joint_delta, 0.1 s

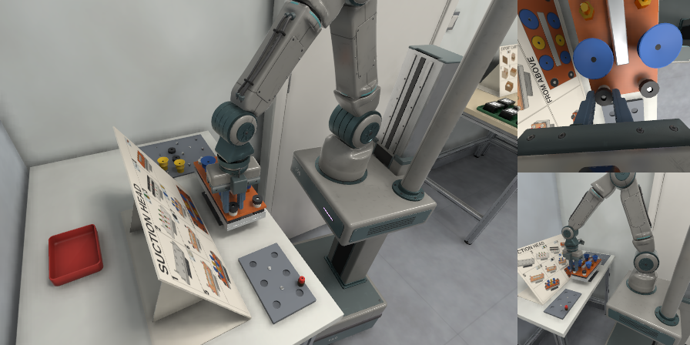R joints -10 17 7 123 -3 40 105, 446 111 112, 0 0 -100, -100 -6 0, 25. Torso joints 526. Base. Camera 586 590 621, -30 -72 -63, -94 33 7

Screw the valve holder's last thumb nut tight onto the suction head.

R489500485502507498551475 B500500500
